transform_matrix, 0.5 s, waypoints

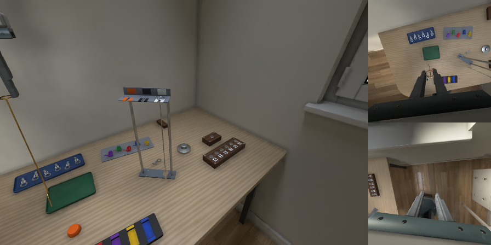R 516 -478 493, 0 0 -100, -68 -73 0, 37. L 317 579 432, -1 2 -100, 83 -56 -2, 24. Base. Camera 137 34 563, 80 32 -50, 37 -93 0
right matrix: 0.733 -0.680 -0.002 0.516 -0.680 -0.733 -0.001 -0.478 -0.001 0.002 -1.000 0.493; gripper: 0.037
left matrix: 0.561 0.828 -0.009 0.317 0.828 -0.561 0.015 0.579 0.007 -0.016 -1.000 0.432; gripper: 0.024
base: 0.000 0.000 0.000

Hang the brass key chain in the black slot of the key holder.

right matrix: 0.733 -0.680 -0.001 0.516 -0.680 -0.733 0.000 -0.479 -0.001 0.001 -1.000 0.492
left matrix: 0.880 0.476 0.000 0.425 0.476 -0.880 -0.003 0.392 -0.001 0.002 -1.000 0.420; gripper: 0.014
